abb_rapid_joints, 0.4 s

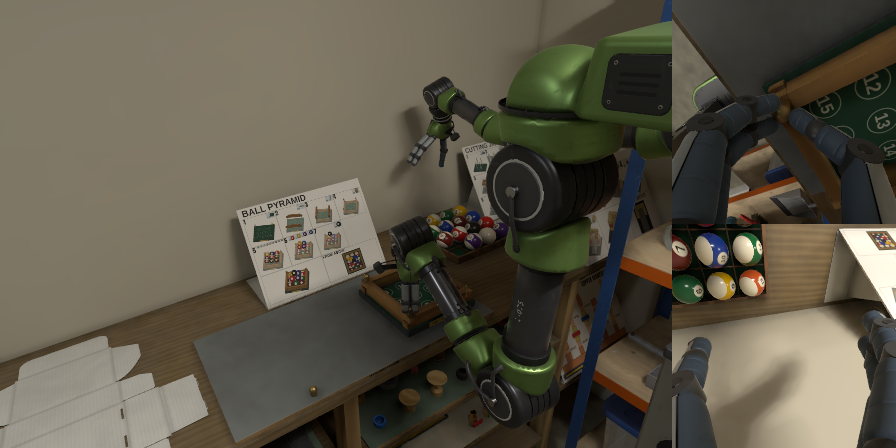R joints 0 72 37 -22 -96 -95, 831 -214 289, 16 31 -94, -10 95 30, 126, tips 0 -75 146, 12 74 147, -12 74 147. L joints -3 -5 130 19 -90 155, 445 169 90, -2 2 -100, 83 -55 -3, 8, tips 0 13 144, 12 -12 146, -12 -12 146. Torso joints 647. Base. Camera -251 716 741, 80 -42 -43, -49 -87 -8
T_ROB_R: MoveAbsJ [-0.3,71.7,36.9,-22.0,-96.3,-95.3], vmax, fine, tool0;
T_ROB_R: g_MoveTo 126.1;
T_ROB_R: Set_thumb [0.0,-74.9,145.6];
T_ROB_R: Set_index [11.5,73.7,146.7];
T_ROB_R: Set_middle [-11.5,73.7,146.7];
T_ROB_L: MoveAbsJ [-2.9,-4.9,129.7,18.5,-90.2,155.1], vmax, fine, tool0;
T_ROB_L: g_MoveTo 7.8;
T_ROB_L: Set_thumb [0.0,13.3,144.1];
T_ROB_L: Set_index [11.5,-11.7,146.1];
T_ROB_L: Set_middle [-11.5,-11.5,146.3];
Set_torso [647.0];
Set_base [0.0,0.0,0.0];

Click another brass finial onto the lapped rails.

T_ROB_R: Set_middle [-11.5,73.6,146.8];
T_ROB_L: MoveAbsJ [5.1,-4.2,132.8,22.1,-95.5,151.7], vmax, fine, tool0;
T_ROB_L: g_MoveTo 47.0;
T_ROB_L: Set_thumb [0.0,32.8,145.2];
T_ROB_L: Set_index [11.5,-32.3,146.1];
T_ROB_L: Set_middle [-11.5,-32.6,146.3];
Set_base [0.1,0.2,0.0];
